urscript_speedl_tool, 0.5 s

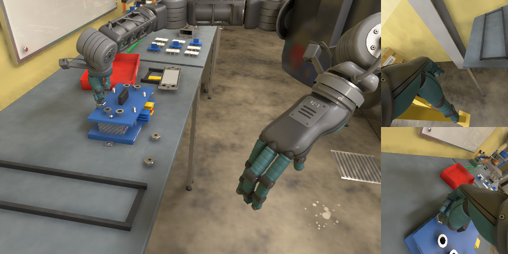R -254 438 776, 1 100 0, -28 0 96, 6, tips 10 42 119, 24 63 125, 6 64 126, -10 41 66. L 145 305 326, 0 100 0, 85 0 53, 96, tips 15 12 123, 21 -106 124, 4 -106 125, -12 -107 122. Base. Camera 533, 3 56 83, 100 -5 0

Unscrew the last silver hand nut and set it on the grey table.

speedl(in_tool([0.000, 0.001, -0.001, 0.01, 0.00, -1.27]), a=5) # right
rq_move(222) # right
set_thumb([0.000, 0.011, 0.001]) # right
set_index([0.000, 0.005, 0.000]) # right
set_middle([0.000, 0.000, 0.000]) # right
set_ring([0.000, 0.000, 0.000]) # right
speedl(in_tool([0.000, 0.000, 0.000, 0.00, 0.00, 0.00]), a=5) # left
rq_move(0) # left
set_thumb([0.000, 0.000, 0.000]) # left
set_index([0.000, 0.000, 0.000]) # left
set_middle([0.000, 0.000, 0.000]) # left
set_ring([0.000, 0.000, 0.000]) # left
set_base([0.000, 0.000, -0.001])
